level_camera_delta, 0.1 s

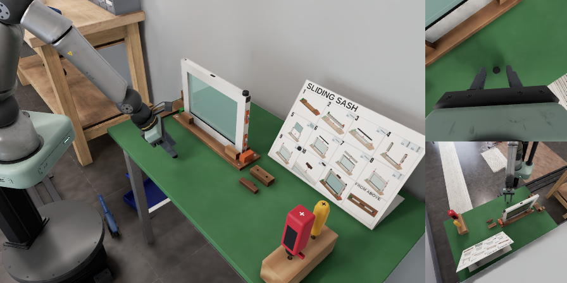R -136 700 823, 49 87 8, 17 0 -99, 45. Base. Camera 742, 0 63 77, 100 0 0

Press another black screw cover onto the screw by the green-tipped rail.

R505515501500500500500 B500500500
